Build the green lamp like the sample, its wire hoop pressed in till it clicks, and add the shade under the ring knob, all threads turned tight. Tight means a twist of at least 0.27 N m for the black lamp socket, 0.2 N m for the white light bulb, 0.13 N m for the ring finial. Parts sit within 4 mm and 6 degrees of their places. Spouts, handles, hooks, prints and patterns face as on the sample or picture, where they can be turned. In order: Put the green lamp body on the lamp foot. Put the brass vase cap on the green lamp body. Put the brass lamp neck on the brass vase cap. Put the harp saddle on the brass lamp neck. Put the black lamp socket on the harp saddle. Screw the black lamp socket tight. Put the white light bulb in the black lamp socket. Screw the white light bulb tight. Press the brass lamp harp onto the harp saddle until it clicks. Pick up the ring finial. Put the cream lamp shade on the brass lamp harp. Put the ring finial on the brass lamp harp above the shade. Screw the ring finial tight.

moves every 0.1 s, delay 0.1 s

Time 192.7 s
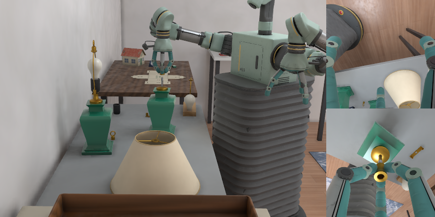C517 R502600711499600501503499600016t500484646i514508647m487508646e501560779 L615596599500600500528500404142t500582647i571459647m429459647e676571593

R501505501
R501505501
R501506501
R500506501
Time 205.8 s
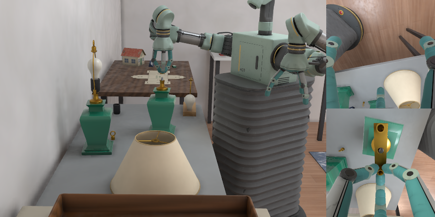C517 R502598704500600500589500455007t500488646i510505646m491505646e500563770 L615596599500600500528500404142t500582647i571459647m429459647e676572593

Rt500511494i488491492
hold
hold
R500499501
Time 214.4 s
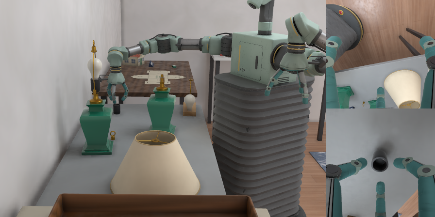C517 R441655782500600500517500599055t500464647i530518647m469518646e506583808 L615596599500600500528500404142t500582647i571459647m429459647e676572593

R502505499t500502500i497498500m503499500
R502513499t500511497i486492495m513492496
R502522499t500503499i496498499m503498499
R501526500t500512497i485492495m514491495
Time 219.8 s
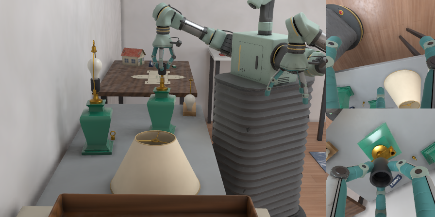C517 R502595711500600500406500465030t500478646i520511646m479513646e506544781 L615596599500600500528500404142t500582647i571459647m429459647e676572593

hold
hold
R499499503
hold
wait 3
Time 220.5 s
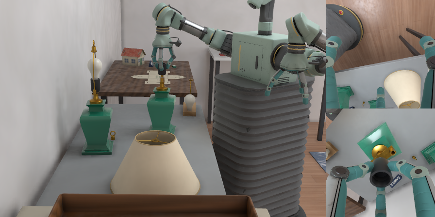C517 R502595711500600500406500465030t500478646i520511646m479513646e506544782 L615596599500600500528500404142t500582647i571459647m429459647e676572593

R501500502
R501502502499499501500
R502504502t500524487m530480479
R501505502
R501505502
R500506502
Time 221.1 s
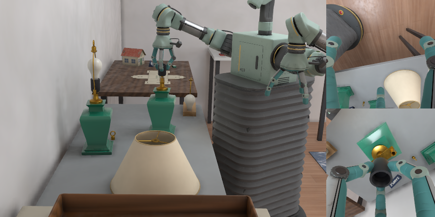C517 R502596711499600499407499464030t500478646i520511646m479512646e506545782 L615596599500600500528500404142t500582647i571459647m429459647e676572593

R501506501
R501506501
R501505501
R500504502
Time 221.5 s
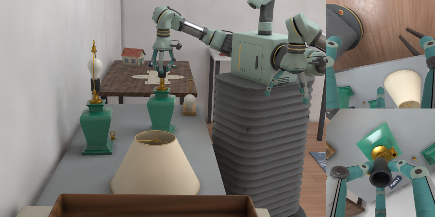C517 R502599711499600499407499464030t500478646i520512646m479512646e505546782 L615596599500600500528500404142t500582647i571459647m429459647e676572593

R500503502
R500503502
R500502502
R500499502
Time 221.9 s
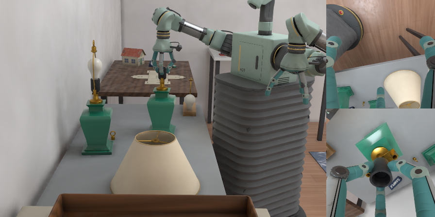C517 R502600711499600499407499464030t500478646i520511646m479512646e505547782 L615596599500600500528500404142t500582647i571459647m429459647e676572593

hold
hold
Rm531482479
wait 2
R500499502500501500500
R500499502500505499500
R499500502500512499500
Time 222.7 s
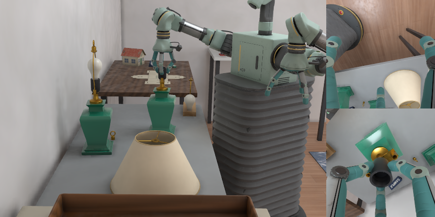C517 R502600711499600499407499464030t500478646i520511646m479512646e505547782 L615596599500600500528500404142t500582647i571459647m429459647e676572593

R499500502500527499500
R499500502500542500500
R499500502501553500500
R499500502500557500500
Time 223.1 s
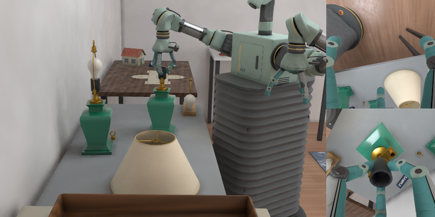C517 R502600711500600499401500488030t500478646i520511646m480513646e505548782 L615596599500600500528500404142t500582647i571459647m429459647e676572593

R499500502500558500500
R499500502500559500500
R499500502500559500500
R499500502500559500500
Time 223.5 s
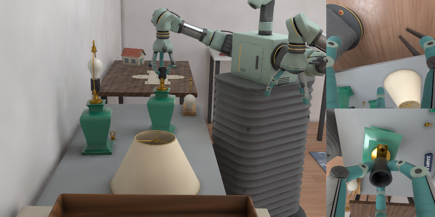C517 R502600711500600500413500550030t500477646i520510646m480512646e504550782 L615596599500600500528500404142t500582647i571459647m429459647e676572593

R499501502500558500500
R499500502500558500500
R499500502500559500500
R499500502500559500500
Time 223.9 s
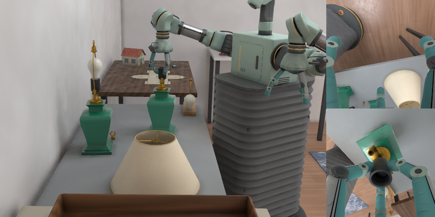C517 R502600711500600500462500592030t500477646i520510646m479512646e503552781 L615596599500600500528500404142t500582647i571459647m429459647e676572593

R499501503500559500500
R499501503500559500500m530481480
R499500503500559500500
R499501503500559500500
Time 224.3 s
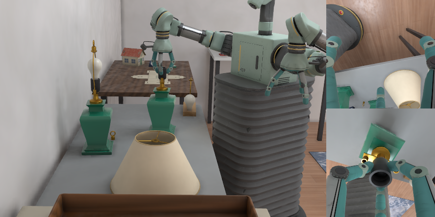C517 R502600711500600500527500596030t500477646i520511646m479512646e502554781 L615596599500600500528500404142t500582647i571459647m429459647e676572593

R499501503500558500500
R499501503500558500500
R499500503500558500500
R500500503500559500500
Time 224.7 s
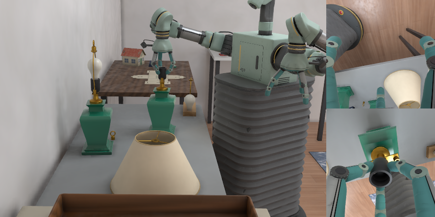C517 R501600712500600500580500560030t500477646i519511646m479512646e501557780 L615596599500600500528500404142t500582647i571459647m429459647e676572593

R500500503500559500500
R500501503501559500500
R500501503501559500500
R500500503500559500500
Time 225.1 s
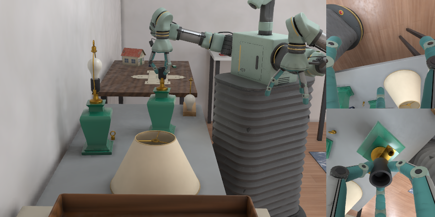C517 R502600712500600500600500498030t500478646i519511646m479512646e501560780 L615596599500600500528500404142t500582647i571459647m429459647e676572592

R500500503500559500500
R500500503500558500500
R500500503500558500500
R500501503500559500500
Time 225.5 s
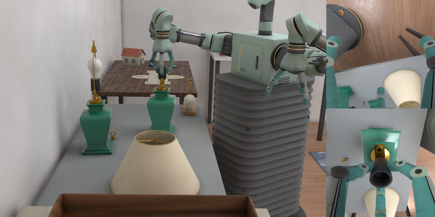C517 R502600712501600500578499437030t500478645i519511646m479512646e500564779 L615596599500600500528500404142t500582647i571459647m429459647e676572593

R500501502500559500500
R500500502501559500500
R500500502501559500500
R500501502500556500500
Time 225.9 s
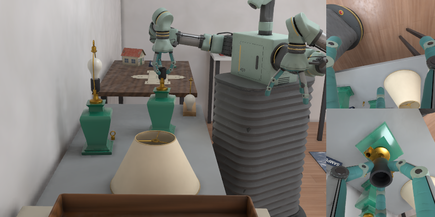C517 R502600712500600499523499403030t500478645i520511646m479512646e499568777 L615596599500600500528500404142t500582647i571459647m429459647e676572593

R500501502500544500500
R500501503500528500500
hold
hold
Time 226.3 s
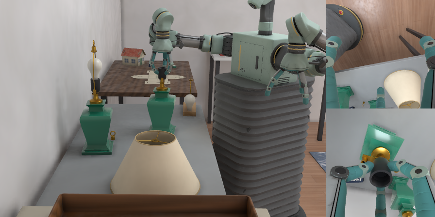C517 R502600712500600499471500404030t500478645i520511646m479513646e499571776 L615596599500600500528500404142t500582647i571459647m429459647e676572593

R500500503500502500500
hold
hold
hold
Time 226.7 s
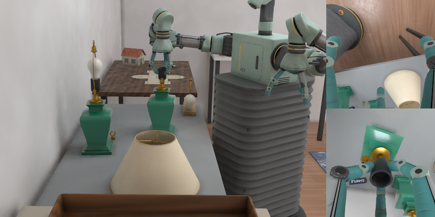C517 R502600712500600499467499406030t500478645i520511646m479513646e499571776 L615596599500600500528500404142t500582647i571459647m429459647e676572593

R500499502500500500500
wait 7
Rt499517492i477487487m522485487
Rt500505498i493496497m507495497
Rt500499500i501500500m499500500
Rt500498500i502501500m498501500
Rt500497500i502501500m497501500
Rt500497500i502501500m497501500
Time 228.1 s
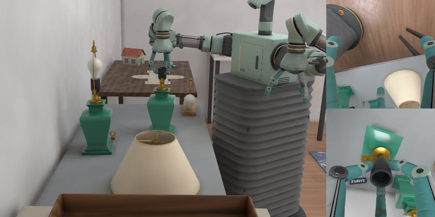C517 R502600712500600499467499406035t500476646i522512646m478514646e499571776 L615596599500600500528500404142t500582647i571459647m429459647e676572593

R501499501
Ri501501500m499501500
hold
Rt500499500i501501500
Rt500498500i502501500m499500500
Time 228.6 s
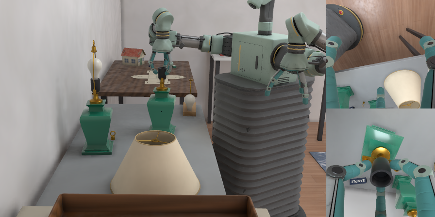C517 R502600712500600500467500406041t500472646i525514646m475515646e499571776 L615596599500600500528500404142t500582647i571459647m429459647e676572593

hold
Rt500498500i501501500
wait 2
R500500502
R500500502500499500500
R500501502500497500500
R499500502501495500500e501493501
R499500502501482500500e502485504
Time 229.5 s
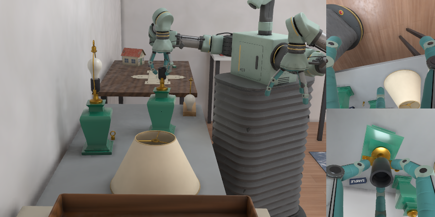C517 R502601712500600500468500405044t500470646i526515646m474515646e499571776 L615596599500600500528500404142t500582647i571459647m429459647e676572593

R500499501501463500500
R501499501500445500500
R501499501500436500500
R500499502500434500500
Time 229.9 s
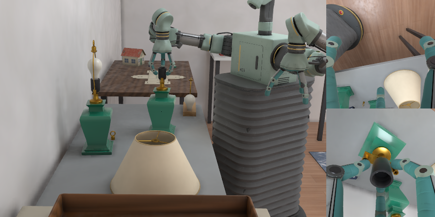C517 R502601712500600501500501400044t500470646i526515646m474515646e499566777 L615596599500600500528500404142t500582647i571459647m429459647e676572593

R500499502500433500500
R500499502500433499500
R501498501500432499500
R501499501500433500500
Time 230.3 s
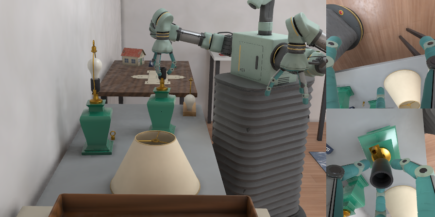C517 R502601712500600501569501428044t500470646i526515646m474515646e501561779 L615596599500600500528500404142t500582647i571459647m429459647e676572593

R501498501499433500500
R501499502499433500500
R500499502500432500500
R500499502500432500500
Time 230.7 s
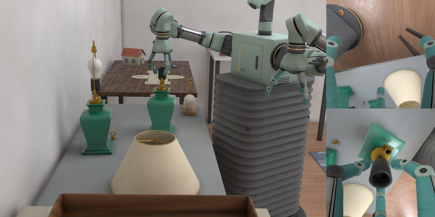C517 R502601712500600500600500496044t500470646i526515646m474515646e502557781 L615596599500600500528500404142t500582647i571459647m429459647e676572593

R500499501500432500500
R501499501500433500500
R501499501500433500500
R501499502500433500500
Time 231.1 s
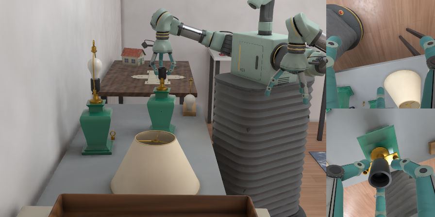C517 R502601712500600500575500567044t500470646i526515646m474515646e503553781 L615596599500600500528500404142t500582647i571459647m429459647e676572593

R500499502500432500500
R500498502499432500500
R500498501499432500500
R500499501500433500500
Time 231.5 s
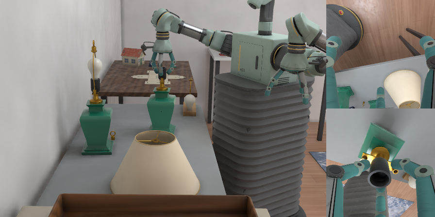C517 R502601712500600500507500600044t500470646i526515646m474515646e504549782 L615596599500600500528500404142t500582647i571459647m429459647e676572593

R501499501500433500500
R501499501500433500500
R501499502500432500500
R500499502500432500500
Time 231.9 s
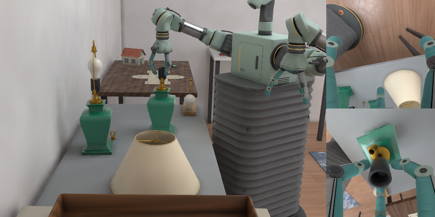C517 R502601712500600500436500577044t500470646i526515646m474515646e505547782 L615596599500600500528500404142t500582647i571459647m429459647e676572593

R500499502500432500500
R500499501500433500500t500503500i496498500m504498500
R500499501500433500500
R501499501500445500500t500503500
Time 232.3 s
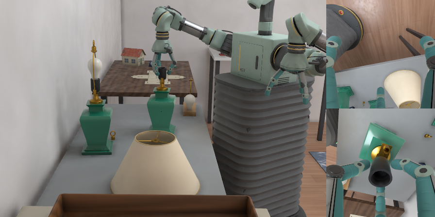C517 R502601712500600500401500511043t500471646i526515646m475515646e506545782 L615596599500600500528500404142t500582647i571459647m429459647e676572593

R501499502500463500500t500503500i496498500m504498500
R501499502500481500500t500503500i501500500
R501499502500492500500t500499501m504498501
R500499502500508500500t500502499i495496498m504498498
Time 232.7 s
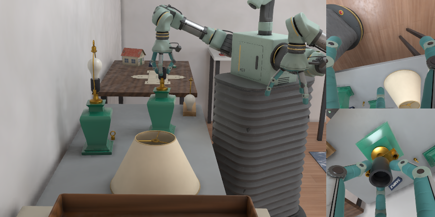C517 R502601712500600500408500461036t500474646i523514647m479512646e506543782 L615596599500600500528500404142t500582647i571459647m429459647e676572593

R500499501500528500500t500508497i486491495m511493495
R501499501500548500500t500509496i486491494m511493494
R501499501500562500500t500507497i488494495m509494495
R501499502499569500500t500509497i486493494m512494494
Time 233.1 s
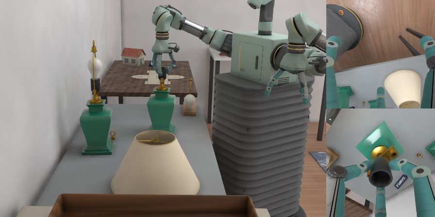C517 R501601712500600500402500483033t500475646i522512646m480511646e506544782 L615596599500600500528500404142t500582647i571459647m429459647e676572593

R501499502499572500500t500511496i484492493m514493493
R501499501500572500500e495512499
R500499501500572500500
R500499501500573500500
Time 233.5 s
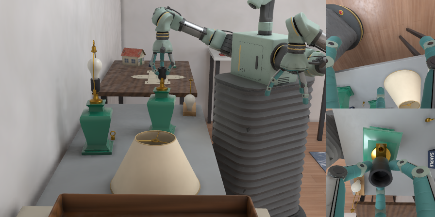C517 R502601712500600500418500558033t500475646i522512646m481511646e505546782 L615596599500600500528500404142t500582647i571459647m429459647e676572593

R499499501500573500500
R499499501500573500500t500512495i483491492m516492492
R499499502500573500500t500514495i481490491m518491491
R499499502500573501500t500516493i479488489m520490489
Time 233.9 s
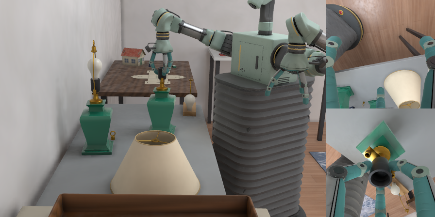C517 R502601712500600500487500599032t500475646i521512646m480511646e504550782 L615596599500600500528500404142t500582647i571459647m429459647e676572593

R499499502500573501500
R499499502500573500500
R499499502500573500500
R499499503500573500500
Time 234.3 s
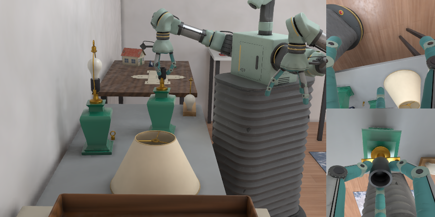C517 R502601711500600500564500577032t500475646i521513646m480510646e503553782 L615596599500600500528500404142t500582647i571459647m429459647e676572593

R499499503500573500500
R499499503500573500500
R499499503500573500500
R500499503500573500500
